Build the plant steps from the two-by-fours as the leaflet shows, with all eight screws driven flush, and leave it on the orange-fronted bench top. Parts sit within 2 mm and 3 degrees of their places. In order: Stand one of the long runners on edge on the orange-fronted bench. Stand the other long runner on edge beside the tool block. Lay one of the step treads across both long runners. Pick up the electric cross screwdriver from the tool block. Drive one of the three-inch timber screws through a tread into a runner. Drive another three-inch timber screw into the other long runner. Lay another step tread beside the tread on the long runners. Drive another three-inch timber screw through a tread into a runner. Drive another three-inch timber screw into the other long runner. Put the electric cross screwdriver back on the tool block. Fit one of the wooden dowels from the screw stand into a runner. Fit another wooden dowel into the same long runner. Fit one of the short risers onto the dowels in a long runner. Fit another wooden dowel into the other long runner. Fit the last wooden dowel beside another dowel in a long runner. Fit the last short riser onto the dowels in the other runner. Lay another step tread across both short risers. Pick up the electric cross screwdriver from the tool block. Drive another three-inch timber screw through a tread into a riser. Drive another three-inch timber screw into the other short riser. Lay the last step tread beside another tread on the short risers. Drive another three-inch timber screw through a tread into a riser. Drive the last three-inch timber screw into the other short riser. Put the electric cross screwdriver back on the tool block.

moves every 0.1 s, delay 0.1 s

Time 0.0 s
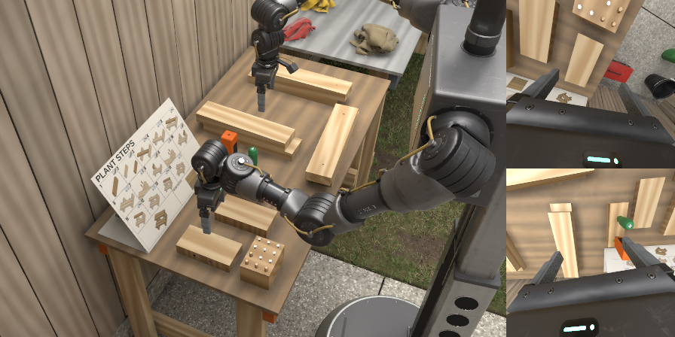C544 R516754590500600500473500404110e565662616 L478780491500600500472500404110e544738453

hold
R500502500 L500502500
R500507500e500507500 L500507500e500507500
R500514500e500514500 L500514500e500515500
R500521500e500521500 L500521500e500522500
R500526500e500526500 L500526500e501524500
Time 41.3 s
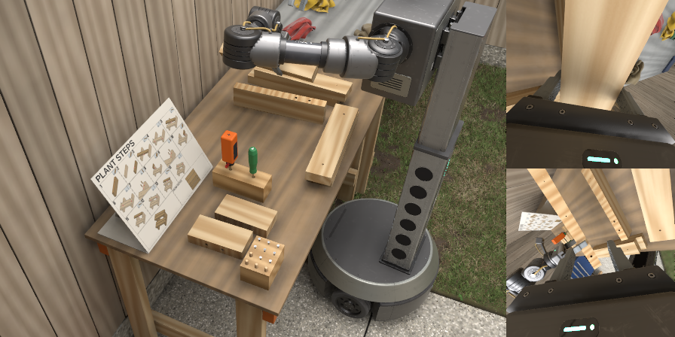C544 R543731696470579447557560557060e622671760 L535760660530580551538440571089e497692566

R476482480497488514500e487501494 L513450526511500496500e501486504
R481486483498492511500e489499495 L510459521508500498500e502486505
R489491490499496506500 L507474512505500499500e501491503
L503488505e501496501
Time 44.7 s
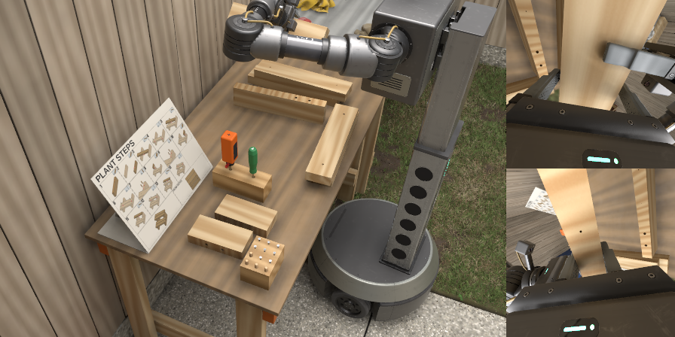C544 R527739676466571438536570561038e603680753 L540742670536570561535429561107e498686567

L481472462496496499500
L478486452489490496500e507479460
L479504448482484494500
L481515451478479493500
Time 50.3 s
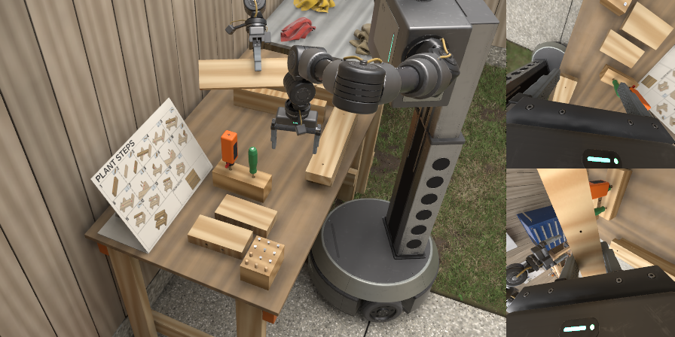C544 R509742607504573432499568573038e533680712 L535757534500600500402500519107e561666484

R498553496514506497500
R498558498518507496500e487510460
R499558499520508496500e488508454
R499556499521509496500e489510448
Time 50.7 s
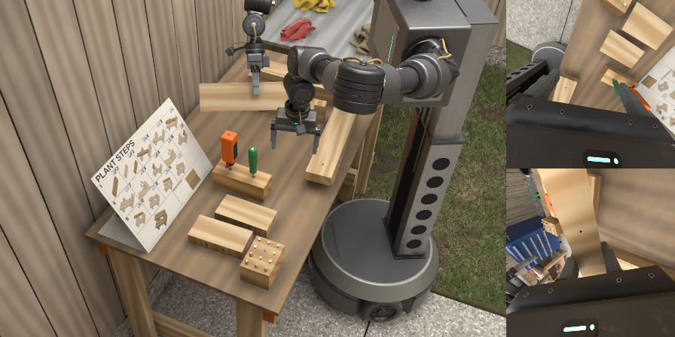C544 R508764605503585448508552585038e528686700 L534757534500600500402500519107e561666484

R499556499521510497500e491515446
R498555499521510498500e494518443
R498556499521509499500e498521440
R498554499520509499500
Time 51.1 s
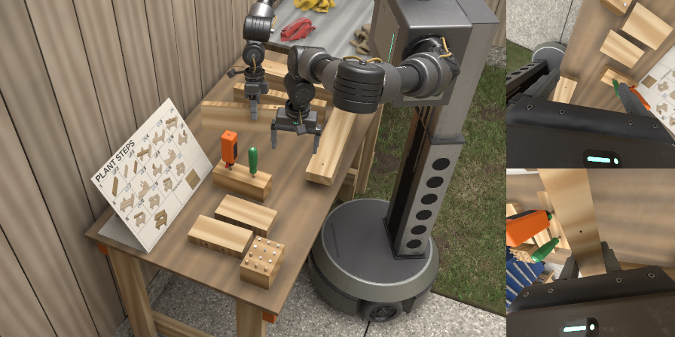C544 R507786605502597474523525594038e524691679 L535757534500600500402500519107e561666484

R499551499517508500500
R499546499514506501500
R499542500511505501500
R500534500507503500500
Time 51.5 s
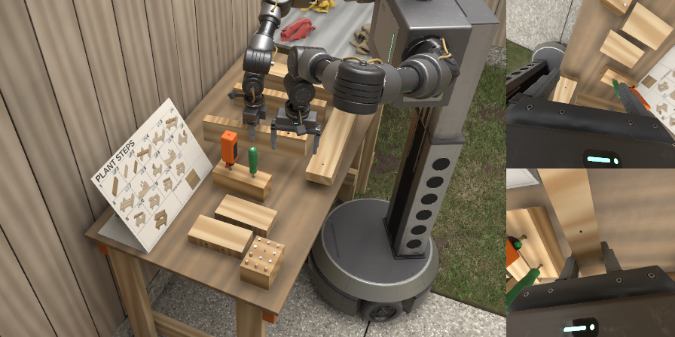C544 R506807604501600495532504595038e526703657 L535757534500600500402500519107e561666484

R500526501
R500515501
hold
hold
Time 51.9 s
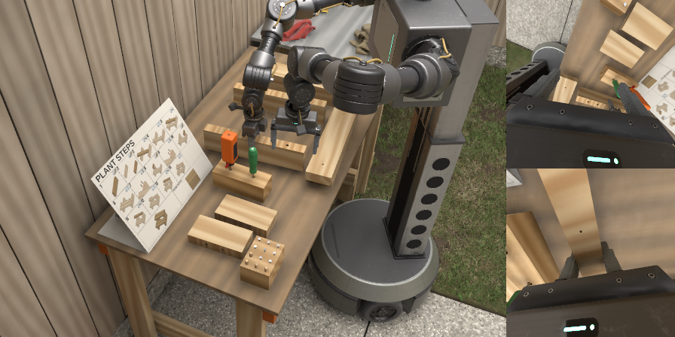C544 R506816604501600500534500594038e529712650 L534757534500600500402500519107e561666484

hold
hold
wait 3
R500504499500501500500
R500510498
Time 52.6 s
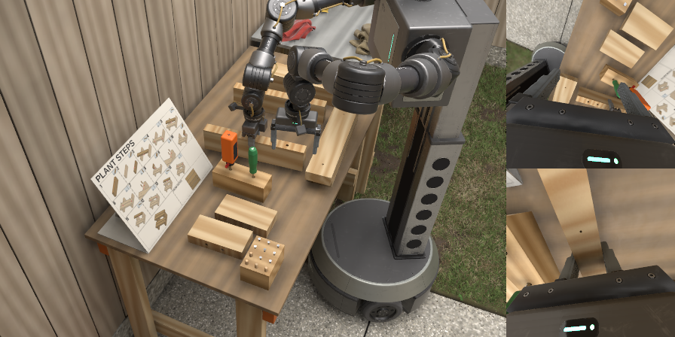C544 R506816604501600500534500594038e528712650 L535757534500600500402500519107e561666484

R501510499
hold
hold
R500499500
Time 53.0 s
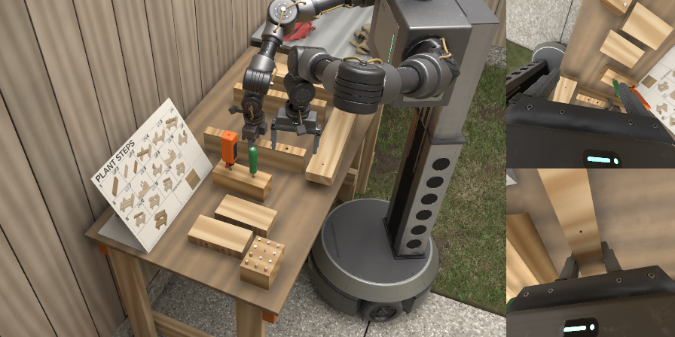C544 R506820604501600500535500594038e529715649 L535757534500600500402500519107e561666484

hold
R500499500501501500517
hold
hold
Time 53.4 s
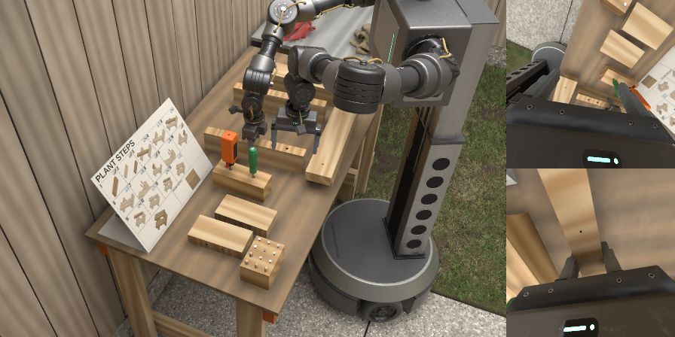C544 R506820604501600500535500594038e529715648 L535757534500600500402500519107e561666484

R501499500500500501500
hold
hold
R500490500
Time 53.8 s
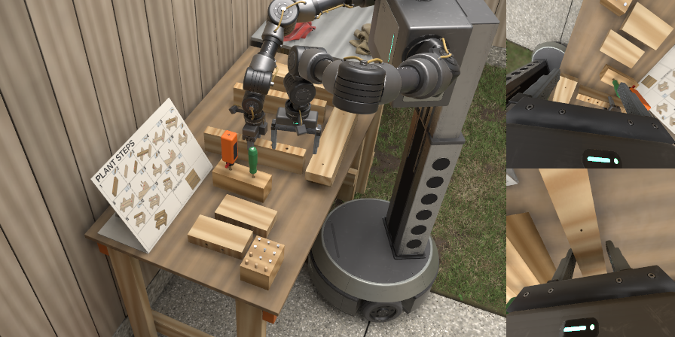C544 R506819604501600500535500594055e529715648 L535757534500600500402500519107e561666484

R500472500
R507458501500497500500
R520457503500492500500
R535468504500484499540e494468514
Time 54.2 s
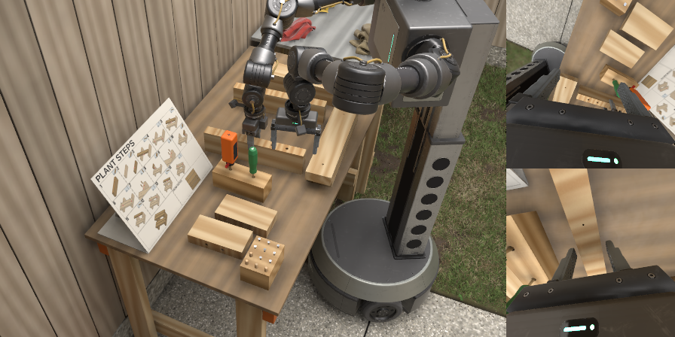C544 R507811604500600500534500594055e528708651 L535757534500600500402500519107e561666483

R544484505500477499540e496478510
R549496506500471499540e498486506
R549501506500469500540e499490502
R547501505500468500500
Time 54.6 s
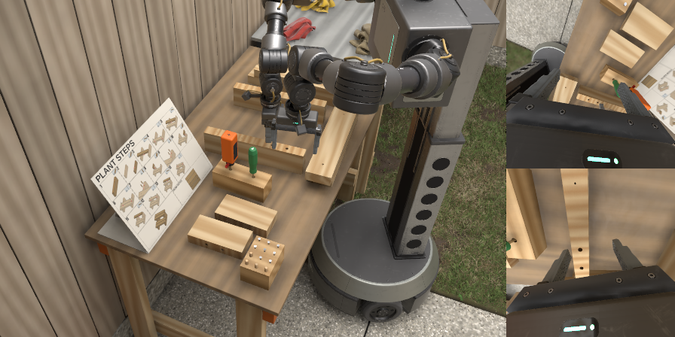C544 R522802605501600500507500600085e526698656 L535757534500600500402500519107e561666483

R546501504500467500500
R544501505500467500500
R543502505500467500500
R544502505500467499500e503505489
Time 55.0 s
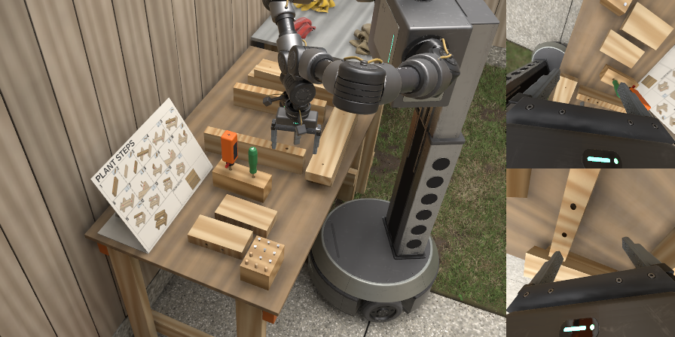C544 R540803607500600500464500593110e527696653 L535757534500600500402500519107e561666483

R545502505500467499500e503512488
R545501505500468500500e503512485
R545501505500470500500e504515485
R543501504500473500500e506518483
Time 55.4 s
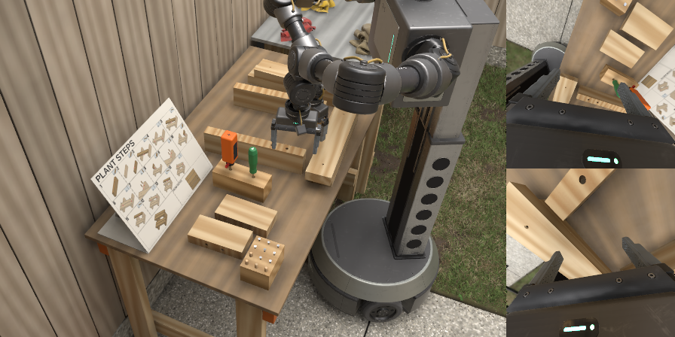C544 R557804609500600500428500569110e528699649 L535757534500600500402500519107e561666483

R540501503500478500500
R534501503500483500500e508514481
R529501503500487500500e507516485
R521501503500492500500e505516491
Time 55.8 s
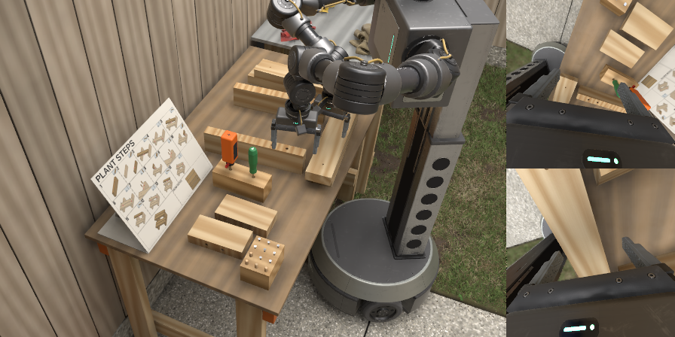C544 R572804610500600500410500543110e531705642 L535757534500600500402500519107e561666484

R511501502e501510497
Re499505501
R500500500
hold
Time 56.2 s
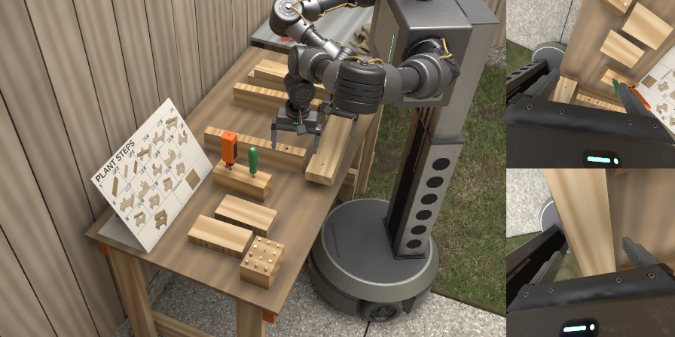C544 R578804610500600500407500537110e532709639 L535757534500600500402500519107e561666483

R500502500
R500515501
R499529501500499500500
R499533502
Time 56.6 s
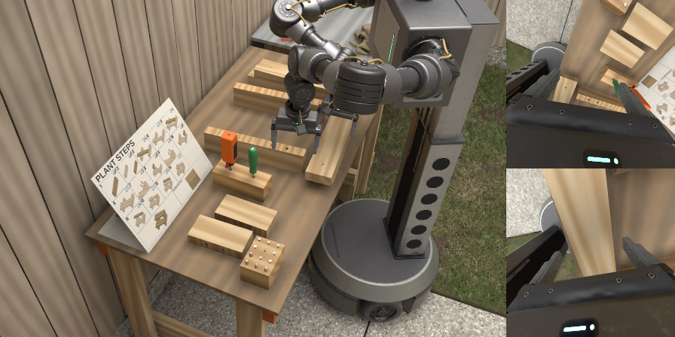C544 R578806610500600500407500537110e532711640 L535757534500600500402500519107e561666484

R499527501
R500516500
hold
hold
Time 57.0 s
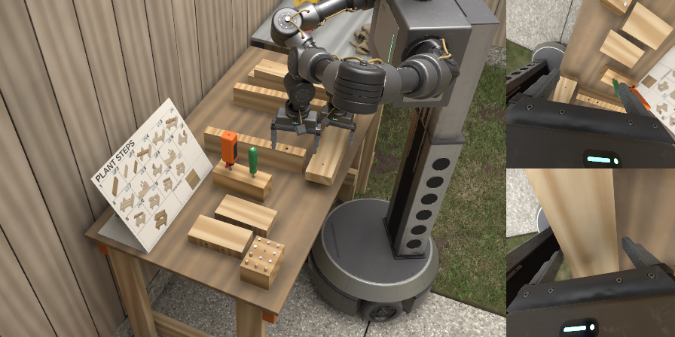C544 R577817611500600500407500536110e533720641 L535757534500600500402500519107e561666483

R500500500500500500463
hold
hold
hold
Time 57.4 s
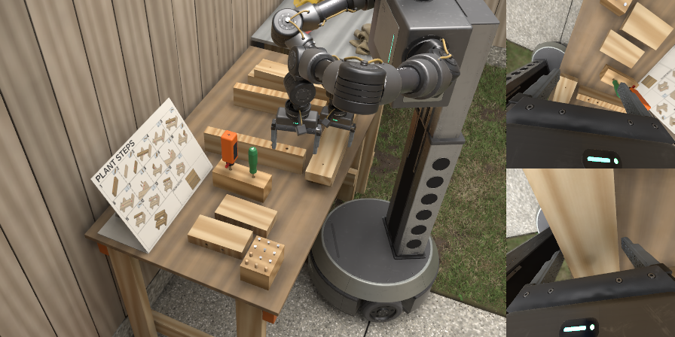C544 R577817611500600500407500536100e533721641 L535757534500600500402500519107e561666483

hold
hold
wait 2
R501482500
R499463501
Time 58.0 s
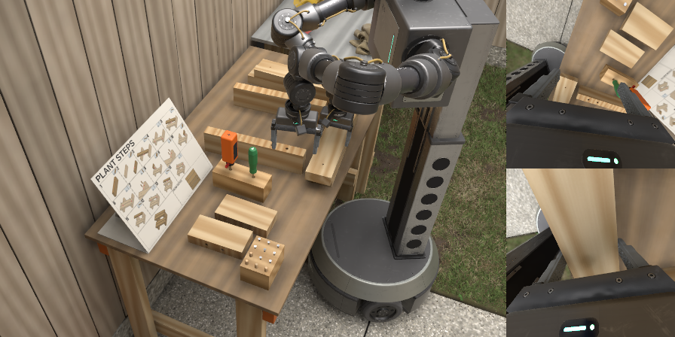C544 R577817611500600500407500536089e533721641 L535757534500600500402500519107e561666484

R492444503
R482437507500500500500e488437515
R465446515
R449463522
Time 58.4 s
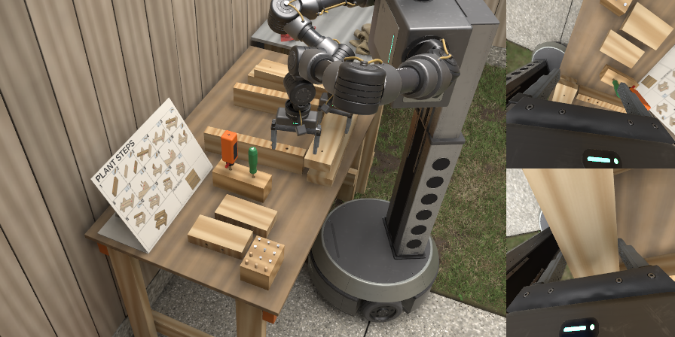C544 R575800612500600500407500536089e530705643 L535757534500600500402500519107e561666484

R436482527
R432494528499502500500
R436501527500509500500
R445502524500517501500e498496546
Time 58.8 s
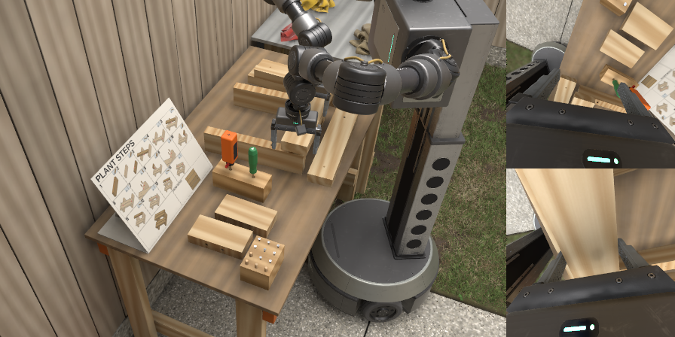C544 R553791621500600500407500536089e525694667 L535757534500600500402500519107e561666483

R456501519500527501500
R465500514500534501500
R471500512500539500500
R473500511500540500500
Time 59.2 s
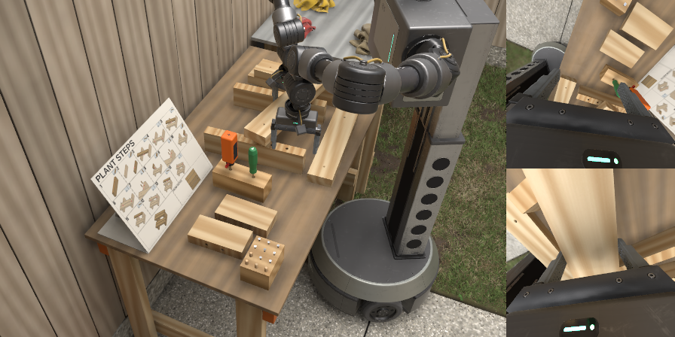C544 R534792629500600500423500564089e524694682 L535757534500600500402500519107e561666483

R475500511500540501500
R476499510500539501500
R477499509500540501500
R478499509500540500500e501501509
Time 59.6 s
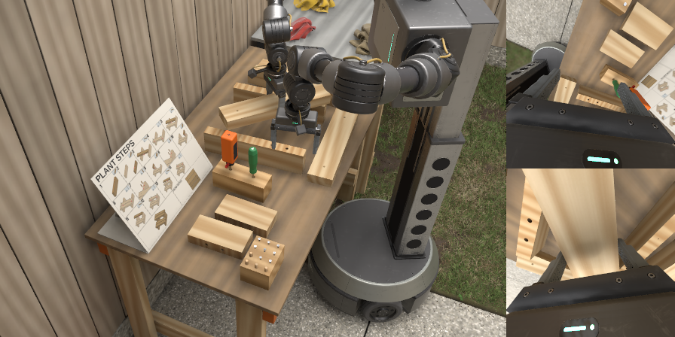C544 R524793634500600500468500595089e525696688 L534757534500600500402500519107e561666483

R479499509500540500500
R478499509500540500500
R479499509500540500500
R479499509500540501500
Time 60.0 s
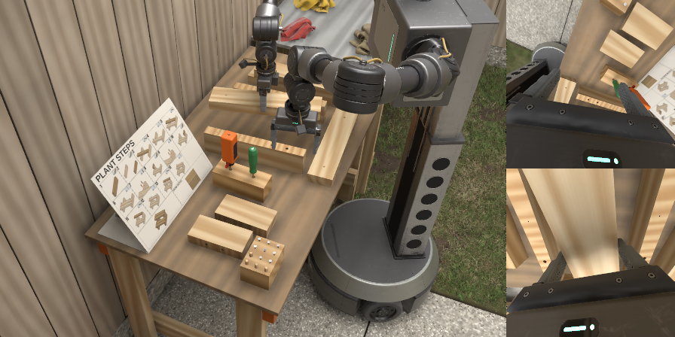C544 R516793637500600500523500597089e525698691 L535757534500600500402500519107e561666484

R479499509500540501500
R479499509500541500500e500497501 Le501500500
R478499509500541500500e499494500
R477499510501540500500e500498499 Le501500499
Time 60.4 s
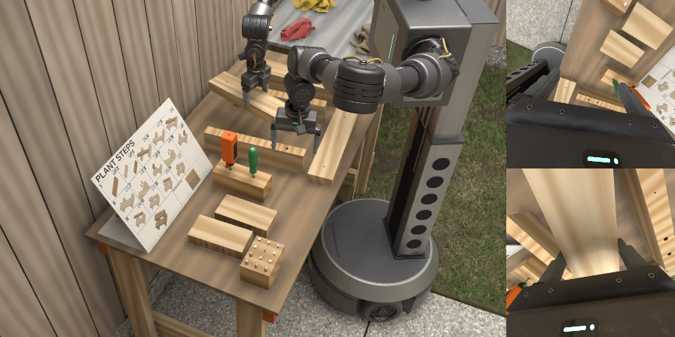C544 R507794641500600500572500570089e526701693 L535757534500600500402500519107e561666484

R476499510501540501500e500505500 Le500499500
R477500510500539500500e499500498
R475501511500538501500e499499496 Le500499500
R474501511500536501500e499499495
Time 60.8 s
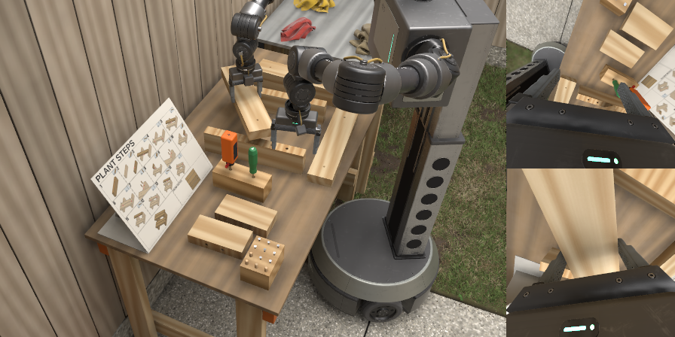C544 R498795645500600500598500521089e526701693 L535757534500600500402500519107e561666484

R475502510500532500500
R478504509500526500500
R485511507500518500500
R491515504500511501500
